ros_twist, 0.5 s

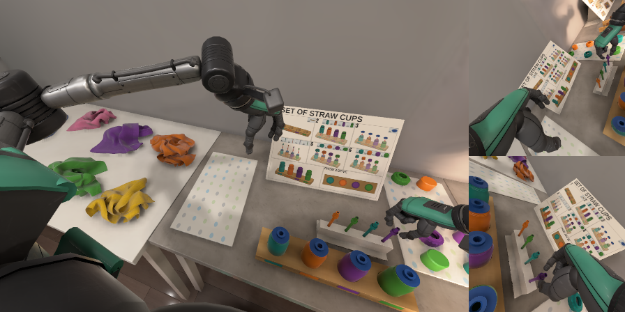R 495 -236 121, 0 0 -100, 61 79 0, 10, tips 15 29 124, 16 65 125, 6 43 74, -10 40 66, -22 39 59. L 430 148 326, 1 -1 -100, -92 39 -1, 68, tips 15 -5 125, 24 -88 125, 6 -88 125, -10 -40 66, -21 -39 60. Base. Head 28 42. Camera 80 39 617, 64 34 -68, 46 -89 -1

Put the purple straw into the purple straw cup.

right_twist: {linear: {x: -0.001, y: -0.001, z: -0.001}, angular: {x: 0.00, y: 0.00, z: 0.00}}
right_gripper: {position: 0.004}
right_thumb: {thumb_x: 0.000, thumb_y: 0.011, thumb_z: 0.000}
right_index: {index_x: 0.001, index_y: -0.015, index_z: 0.001}
right_middle: {middle_x: 0.000, middle_y: 0.000, middle_z: 0.000}
right_ring: {ring_x: 0.000, ring_y: 0.000, ring_z: -0.002}
right_little: {little_x: 0.000, little_y: 0.001, little_z: -0.002}
left_twist: {linear: {x: 0.000, y: 0.000, z: 0.000}, angular: {x: 0.00, y: 0.00, z: 0.00}}
left_gripper: {position: 0.068}
left_thumb: {thumb_x: 0.000, thumb_y: 0.000, thumb_z: 0.000}
left_index: {index_x: 0.000, index_y: 0.000, index_z: 0.000}
left_middle: {middle_x: 0.000, middle_y: 0.000, middle_z: 0.000}
left_ring: {ring_x: 0.000, ring_y: 0.000, ring_z: 0.000}
left_little: {little_x: 0.000, little_y: 0.000, little_z: 0.000}
cmd_vel: {linear: {x: 0.000, y: 0.000}, angular: {z: 0.000}}
head: {pan: 0.00, tilt: 0.00}
